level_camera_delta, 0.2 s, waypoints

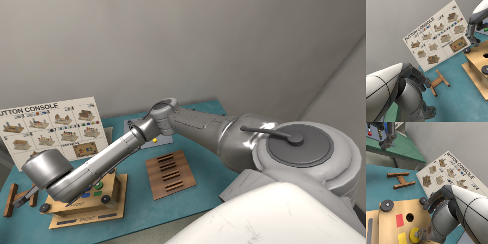R -426 562 229, 1 100 0, -80 0 60, 44, tips 14 20 134, 25 81 136, 7 80 135, -11 44 71. L -629 525 76, 0 100 0, 39 0 -92, 44, tips 14 -20 134, 25 -80 135, 6 -81 135, -10 -43 71. Base. Head -38 47. Camera 1517, 0 73 68, 100 0 0

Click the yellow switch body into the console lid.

R501505499500500501499t500501500m500500500r499500499 L500500500t500500500r500500500 B500500500 E501500
